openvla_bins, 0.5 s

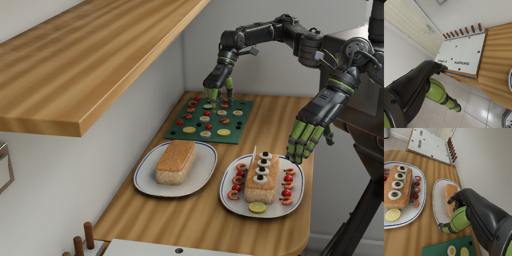R 101 -71 1703, 13 93 35, -67 34 -66, 40, tips 15 9 125, 15 84 126, 6 44 74, -10 40 66, -22 39 60. L 263 44 1146, 4 90 43, 85 -26 46, 96, tips 15 12 123, 21 -106 124, 4 -106 125, -13 -107 122, -28 -104 102. Base. Camera 858, -4 -90 -43

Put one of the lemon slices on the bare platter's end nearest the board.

137 127 223 124 132 126 107 128 128 128 128 128 128 128 128 128 128 128 128 128 128 128 128 128 128 128 128 128 255 128 128 128 128 128 128 128 128 128 128 128 128 128 128 128 128 128 128
